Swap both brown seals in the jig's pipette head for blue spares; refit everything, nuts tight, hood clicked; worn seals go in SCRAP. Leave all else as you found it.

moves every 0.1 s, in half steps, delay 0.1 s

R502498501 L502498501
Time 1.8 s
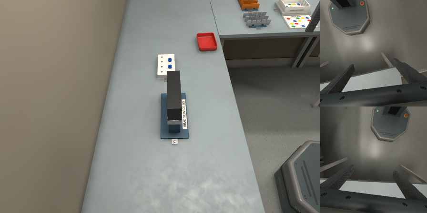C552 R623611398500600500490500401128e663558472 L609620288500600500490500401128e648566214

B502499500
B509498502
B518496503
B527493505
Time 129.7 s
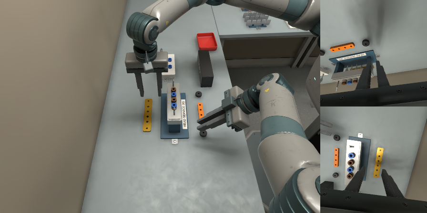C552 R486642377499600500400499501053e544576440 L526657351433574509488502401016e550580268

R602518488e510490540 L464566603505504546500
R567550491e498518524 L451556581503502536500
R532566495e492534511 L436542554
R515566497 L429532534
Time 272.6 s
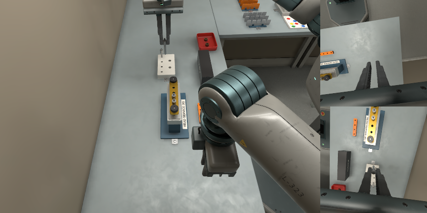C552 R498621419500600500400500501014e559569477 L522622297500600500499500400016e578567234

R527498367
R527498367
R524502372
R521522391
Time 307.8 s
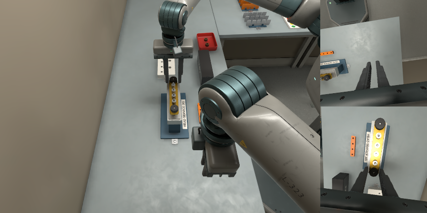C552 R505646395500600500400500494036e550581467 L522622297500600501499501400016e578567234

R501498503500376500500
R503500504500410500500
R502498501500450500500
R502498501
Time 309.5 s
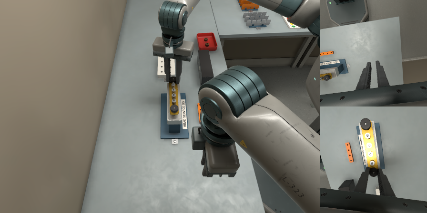C552 R505646395500600500405500532027e550580467 L522622297500600500499500400016e578567234

hold
hold
R504498502500504500513
hold
hold
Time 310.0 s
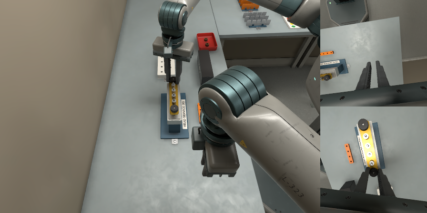C552 R505646395500600500406500535029e551580467 L522622297500600500499500400016e578567234

hold
R501496503
R501492503
R502472501
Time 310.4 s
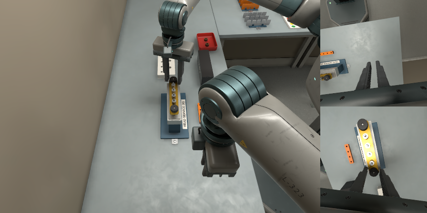C552 R505646395500600500407500536040e551580467 L522622297500600501499501400016e578567234

R502442501500498500500
R519424490500490500500
R548424471500476500500
R578450454500464500500e506466485
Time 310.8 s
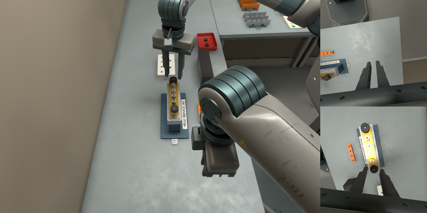C552 R506637394500600500406500534040e551576467 L522622297500600500499500400016e578567234

R599484440500458500500
R607522438500458500500
R603554440500462500500
R587584449500470500500
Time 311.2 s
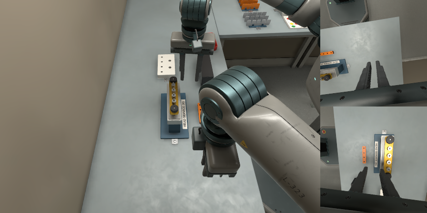C552 R521636384499600500401499511040e552572464 L522622297500600501499501400016e578567234

R568606459
R547622473
R528632486e476574489
R515628494e481572494
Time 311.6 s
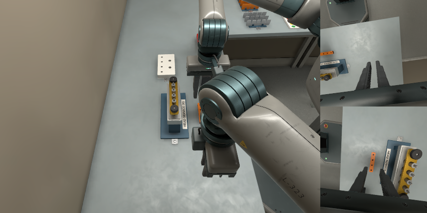C552 R532653378499600501400499501040e548579461 L522622297500600501499501400016e578567234

R507618499e484568496
R506590501
R504552502
hold
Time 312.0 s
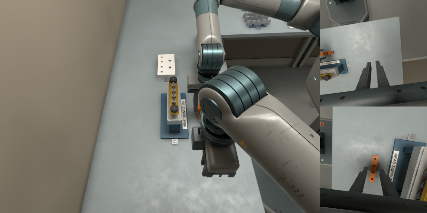C552 R533672377500600500400500501040e546590460 L522622297500600501499501400016e578567234

hold
hold
hold
R502518501
R502534501
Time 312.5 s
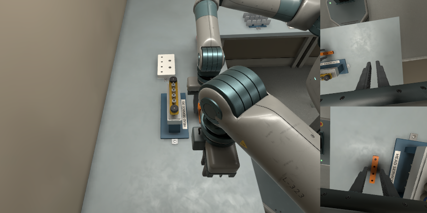C552 R533673377500600500400500501040e545592460 L522622297500600501499501400016e578567234

R502534501
hold
hold
hold
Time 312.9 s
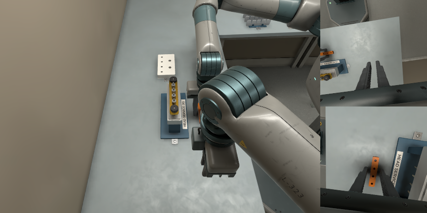C552 R533678377500600500400500501040e545595460 L522622297500600501499501400016e578567234

hold
R501498503500500500460
hold
hold
hold
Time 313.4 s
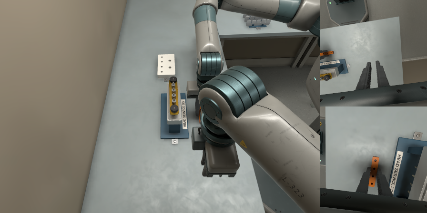C552 R533678377500600500400500501019e545595460 L522622297500600501499501400016e578567234

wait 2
R502468501
R502436501
R502398501
R502380501
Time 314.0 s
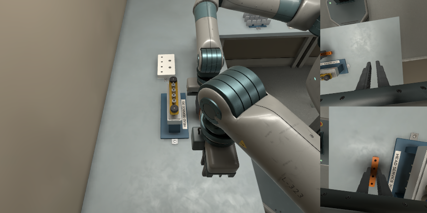C552 R533672377500600500400500501020e545593460 L522622297500600501499501400016e578567234

R501368503e517424502
R496366503e519424499
R481368501e517430493
R463376500e514440487
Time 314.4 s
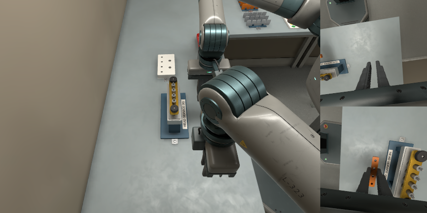C552 R532651377500600500400500501020e548581461 L522622297500600501499501400016e578567234

R434394500e506456476
R410418501e499474468
R389448499e491494459
R384476500e485508453
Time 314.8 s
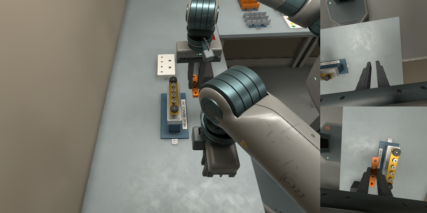C552 R521635377500600500400500501020e550572458 L522622297500600500499500400016e578567234

R404512500
R437540502
R469542503
hold
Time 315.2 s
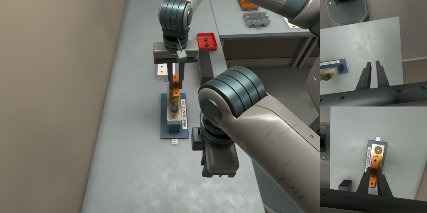C552 R506636377501600500400501501020e547574452 L522622297500600501499501400016e578567234

hold
hold
R502500501
hold
hold
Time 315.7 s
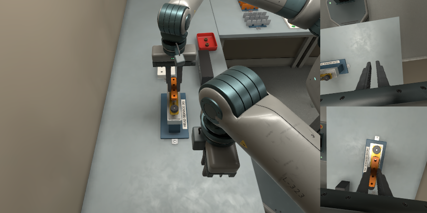C552 R505639377500600500400500501020e546576451 L522622297500600501499501400016e578567234

R502500501
R502502501
R502504501
R502508501
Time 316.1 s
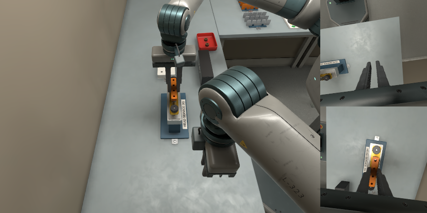C552 R505639377500600500400500501020e546577451 L522622297500600501499501400016e578567234

R504514502
R503520504
R503516504
hold
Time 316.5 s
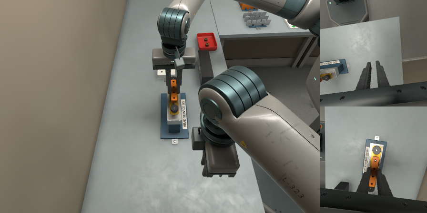C552 R505642377500600500400500501020e546578452 L522622297500600501499501400016e578567234

hold
hold
R502500501498500499540
R502498501498500499540
R502492501500500500534
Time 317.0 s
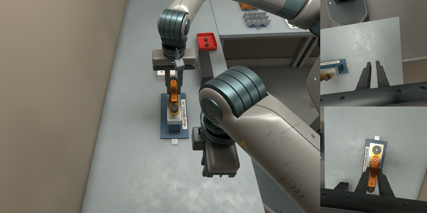C552 R505642377500600500400500501040e546578452 L522622297500600501499501400016e578567234

R504484502
R504456502
R507430508
R524422536
